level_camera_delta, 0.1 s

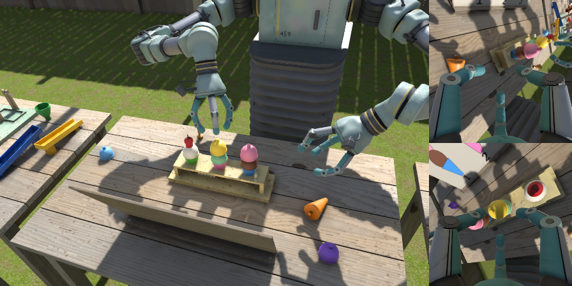R -42 549 688, 7 87 -49, -13 49 86, 62, tips 0 -38 147, 34 20 147, -34 19 147. L 207 572 572, -71 70 10, -69 -72 10, 63, tips 0 39 146, 34 -20 147, -34 -20 147. Base. Camera 732, -5 66 75, 100 8 0

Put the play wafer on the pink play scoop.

R481500553511518493501t500500500i501500500m500500500 L500500500500500500499t500500500i500500500m500500500 B500500500
